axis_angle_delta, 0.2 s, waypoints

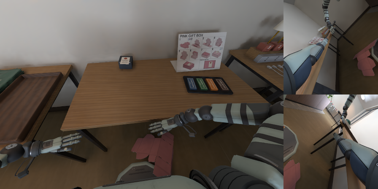R 341 -161 748, 0 23 -97, 0 97 23, 24, tips 46 87 63, 22 118 84, 4 128 87, -15 121 82. L 305 352 775, 12 -41 -90, -24 87 -43, 25, tips 47 -87 62, 23 -120 82, 3 -129 85, -15 -121 82. Base. Camera 130 -8 1361, 64 -7 -76, -11 -99 0

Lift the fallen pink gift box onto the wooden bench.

right position: 0.0 0.0 0.0; gripper: 3.9; thumb: 1.7 -3.1 1.9; index: -0.2 -1.2 1.0; middle: 0.0 -1.0 0.8; ring: 0.2 -0.5 0.6
left position: 0.0 0.0 0.0; gripper: 2.5; thumb: 0.0 0.0 0.0; index: 0.0 -0.1 -0.1; middle: 0.0 0.0 0.0; ring: 0.0 0.0 0.0
